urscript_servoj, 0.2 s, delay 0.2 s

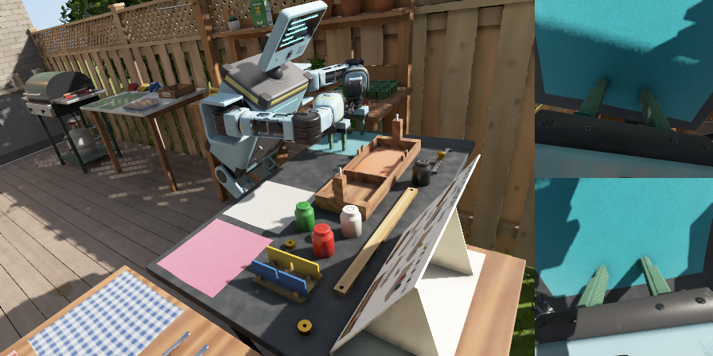R joints 119 -4 -91 103 86 -90 17, 349 103 816, 1 0 -100, 100 0 1, 50. L joints 121 70 -92 140 86 -88 -19, 352 278 816, 0 0 -100, -100 -1 0, 50. Torso joints 313. Base. Camera 1027 -1084 1425, -61 64 -47, 77 61 -17
servoj([2.0853, -0.0688, -1.5845, 1.7972, 1.4991, -1.5779, 0.2952]) # right
rq_move(138) # right
servoj([2.1042, 1.2263, -1.6101, 2.4461, 1.5005, -1.5335, -0.3386]) # left
rq_move(140) # left
set_torso([0.313])
set_base([0.000, 0.000, 0.0000])

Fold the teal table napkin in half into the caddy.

servoj([2.0765, -0.0688, -1.5940, 1.7949, 1.4891, -1.5712, 0.2935]) # right
servoj([2.0942, 1.2258, -1.6154, 2.4442, 1.4877, -1.5268, -0.3394]) # left
